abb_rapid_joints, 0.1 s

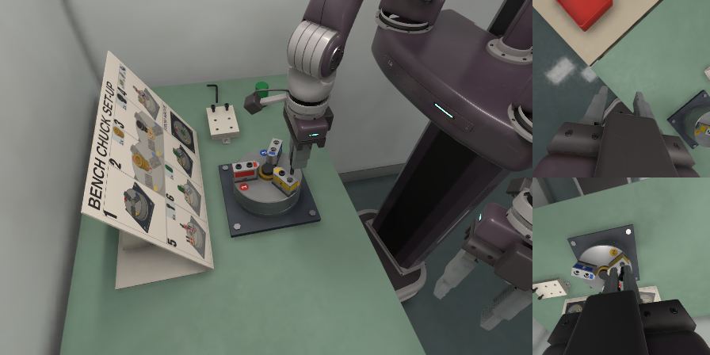R joints -30 26 33 88 0 33 -141, 407 14 177, -1 0 -100, 16 99 0, 12. L joints 30 2 33 127 -13 -2 13, 337 349 229, 30 17 -94, 49 -87 1, 48. Torso joints 813. Base. Camera 633 372 624, -26 -58 -77, -93 37 4
T_ROB_R: MoveAbsJ [-30.1,26.5,32.7,87.9,0.3,33.2,-140.7], vmax, fine, tool0;
T_ROB_R: g_MoveTo 11.9;
T_ROB_L: MoveAbsJ [30.3,1.6,32.8,127.4,-13.4,-2.3,12.7], vmax, fine, tool0;
T_ROB_L: g_MoveTo 47.9;
Set_torso [812.7];
Set_base [0.0,0.0,0.0];

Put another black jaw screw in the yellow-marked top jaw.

T_ROB_R: MoveAbsJ [-30.2,27.3,33.3,87.7,0.8,31.6,-141.6], vmax, fine, tool0;
T_ROB_R: g_MoveTo 0.0;
T_ROB_L: MoveAbsJ [30.3,1.7,32.7,127.6,-13.5,-2.4,12.8], vmax, fine, tool0;
